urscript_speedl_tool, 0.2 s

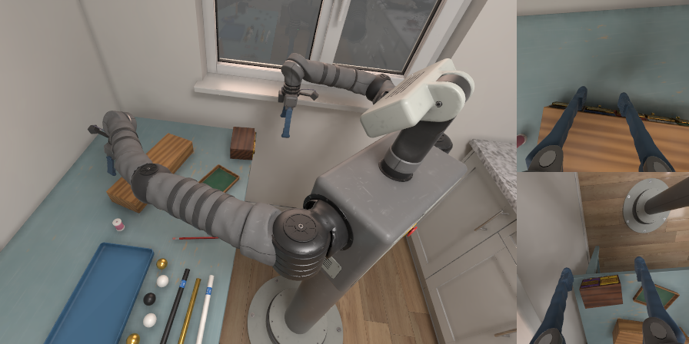R 162 675 892, 0 100 0, -3 0 -100, 124. L -494 776 707, -35 92 14, 38 0 92, 64. Camera 1678, 5 74 67, 100 -7 0

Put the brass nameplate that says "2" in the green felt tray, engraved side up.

speedl(in_tool([0.000, 0.000, 0.000, 0.00, 0.00, 0.00]), a=5) # right
rq_move(0) # right
speedl(in_tool([-0.050, -0.001, 0.064, 0.00, 0.00, 0.00]), a=5) # left
rq_move(122) # left
